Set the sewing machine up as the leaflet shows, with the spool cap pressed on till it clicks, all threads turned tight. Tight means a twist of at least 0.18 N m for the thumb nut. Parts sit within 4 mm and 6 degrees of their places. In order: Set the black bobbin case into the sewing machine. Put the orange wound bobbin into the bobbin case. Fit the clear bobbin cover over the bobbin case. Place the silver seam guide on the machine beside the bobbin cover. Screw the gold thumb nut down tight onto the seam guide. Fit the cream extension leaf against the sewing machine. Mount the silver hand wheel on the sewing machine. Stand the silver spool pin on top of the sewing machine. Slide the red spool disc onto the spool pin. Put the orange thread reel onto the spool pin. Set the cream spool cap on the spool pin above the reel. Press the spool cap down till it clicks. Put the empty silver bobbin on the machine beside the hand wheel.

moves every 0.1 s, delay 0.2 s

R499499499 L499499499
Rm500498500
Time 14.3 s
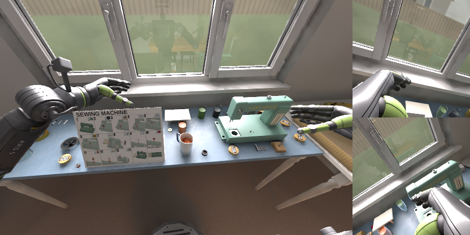C543 R589564316421544542550508586096t515488623i521606624m504606625r487607622l472604602e612608237 L456562349579551533531512406096t515512623i521394624m504394625r487393622l472396602e378582265

Ri498500500m500481499r500489501l500498501
Ri496500500m500456485r500458494l502476507
Ri495500500m502445462r502436467l506446496
Rm502458456r503449447l507439468
Ri498500500m502482468r502476456l504462454
Rl502488463
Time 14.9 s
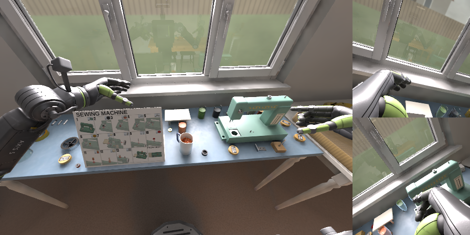C543 R589564316421544542550508586076t515488623i517605624m505553600r488550603l476563606e612608237 L456562348579551533531512406096t515512623i521394624m504394625r487393622l472396602e378582265

Rm500499494l500500483
Rt500501500i500499500m500500496r500501495l501500494
R497505502500499499500t500511501i500489501
R492513505500497497500t500514501i500488501
R486523509500494494500t500514499i499485495
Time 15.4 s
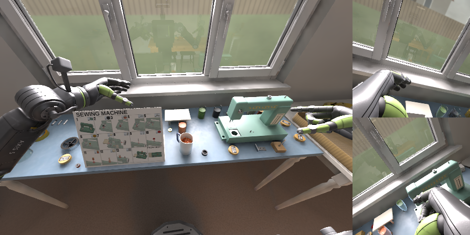C543 R589564316421545542550508586070t515489623i516604624m506544575r490540568l479539560e612608237 L456562349579551533531512406096t515512623i521394624m504394625r487393622l472396602e378582265

R481532514500492492500t500511493i500486488
R478537516499491492500t500513485i500486483
R477539516499491492500t500511485i501490488
R478539516500492491500t501510489i501497494
R478539516500492491500t501505495i501497499 L500499499
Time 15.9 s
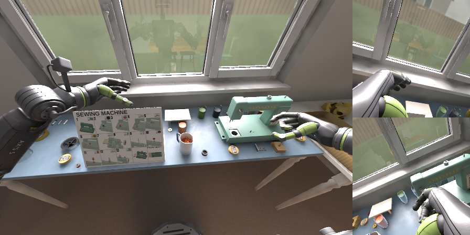C543 R580581323422555530538504592034t516512614i516578611m506544575r490540566l479539559e609612236 L456562349579551533531512406096t515512623i521394624m504394625r487393622l472396602e378582265

R477539516499491491500t500505497i500498499
R477538516499491491500t500506498i500495498m500500498r500500498l500501499
R477538516500491491500t500502499i500497499m500500499r500500499l500501500
R477539516500491492500t501505500i501494499m500500497r500500497l500501498e494505511
R478539516499492492500t500498501i499502501m500500501r500500501l500500501e493506514
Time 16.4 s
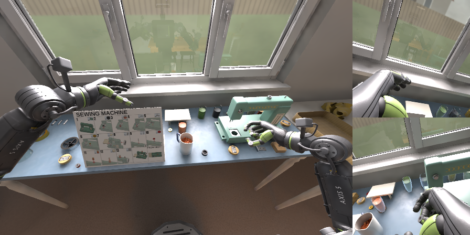C543 R567604331428568516521500598022t516522606i517573607m506544574r490540565l479539559e606614236 L456562348579551533531512406096t515512623i521394624m504394625r487393622l472396602e378582265

R478539516499492491500i500503501e494506516
R477538516500491491500e493506518
R477538516500491491500t500498500e490506519
R477538515500492491500e488506519
R478537515500492492500e487507519
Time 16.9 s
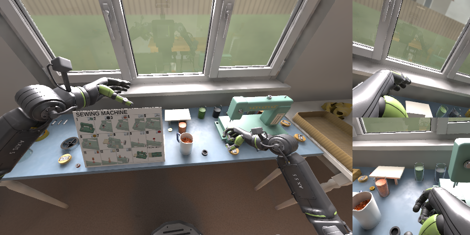C543 R555627340439579503503499600023t516521606i517574607m506544574r490540566l478539560e603617244 L456562348579551533531512406096t515512623i521394624m504394625r487393622l472396602e378582265

R481532513500493493500e488507518
R486524509500495494500e490505514
R491514505500497497500
R497505501500499499500
R500499499
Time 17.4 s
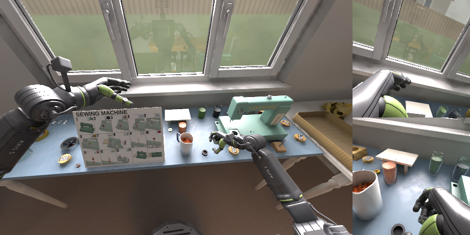C543 R545645347450586495490500599024t516520606i517574607m506544574r490540566l478539560e597620254 L456562348579551533531512406096t515512623i521394624m504394625r487393622l472396602e378582264

hold
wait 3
R501498499
hold
hold
R499501499
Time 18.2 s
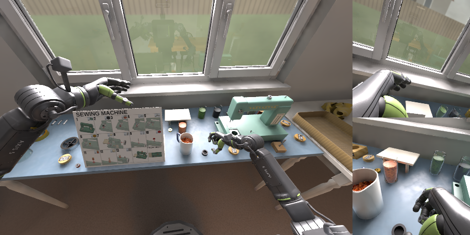C543 R545645347450587495490500599024t516520606i517574607m506544574r490540566l478539560e596620255 L456562348579551533531512406096t515512623i521394624m504394625r487393622l472396602e378582265

R497510498
R495519497e499501497
R493523497e503498498
R492522498500500500500e505496500
R491520498e503497502
